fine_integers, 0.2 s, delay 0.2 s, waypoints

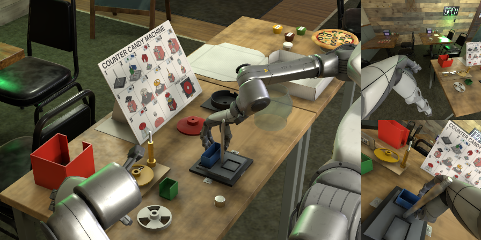R 578 -259 48, 0 9 -100, 100 0 0, 31, tips 14 26 134, 25 73 135, 7 73 135, -11 73 131. L 443 448 392, 8 -54 -84, -99 -14 0, 104, tips 9 10 133, 25 -112 135, 6 -113 135, -11 -113 131. Base. Camera -109 1046 1092, 45 -71 -54, -85 -53 0
57849,-25937,4770,-21739,-21699,-968,3100,1448,2560,13394,2516,7264,13540,680,7295,13527,-1125,7278,13134,44295,44843,39239,20375,-17730,6048,10370,876,994,13308,2491,-11244,13485,649,-11260,13530,-1138,-11327,13128,0,0,0

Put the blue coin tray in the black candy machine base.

57744,-25767,4970,-21722,-21724,-974,4280,1341,1863,13390,2526,8196,13535,683,8104,13523,-1127,8182,13140,44354,44944,39219,20370,-17727,6058,10370,877,987,13311,2493,-11249,13484,649,-11251,13532,-1138,-11326,13128,-19,50,1
